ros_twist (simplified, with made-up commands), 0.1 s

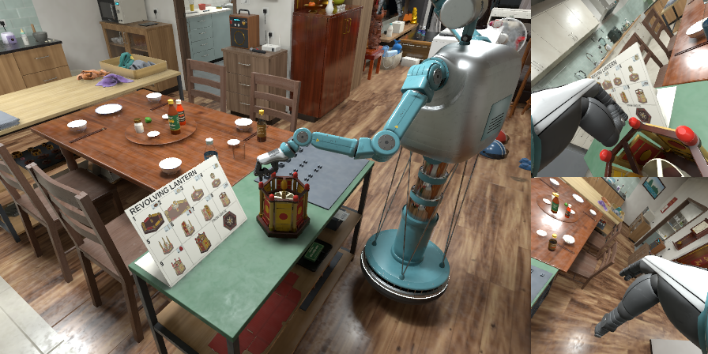R 460 -109 691, 0 0 -100, 100 0 0, 96, tips 15 -12 123, 21 106 124, 4 106 125. L 288 795 217, 10 24 -97, -39 -88 -26, 0, tips 21 -44 80, 17 -48 125, 6 -43 74. Base. Camera -550 1433 927, 65 -51 -55, -62 -79 0

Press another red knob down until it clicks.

right_twist: {linear: {x: 0.000, y: 0.000, z: 0.000}, angular: {x: 0.00, y: 0.00, z: 0.00}}
right_gripper: {position: 0.096}
right_thumb: {thumb_x: 0.000, thumb_y: 0.000, thumb_z: 0.000}
right_index: {index_x: 0.000, index_y: 0.000, index_z: 0.000}
right_middle: {middle_x: 0.000, middle_y: 0.000, middle_z: 0.000}
left_twist: {linear: {x: -0.002, y: -0.003, z: -0.063}, angular: {x: 0.00, y: 0.00, z: 0.00}}
left_gripper: {position: 0.000}
left_thumb: {thumb_x: 0.000, thumb_y: 0.000, thumb_z: 0.000}
left_index: {index_x: 0.000, index_y: 0.000, index_z: 0.000}
left_middle: {middle_x: 0.000, middle_y: 0.000, middle_z: 0.000}
cmd_vel: {linear: {x: 0.000, y: 0.000}, angular: {z: 0.00}}
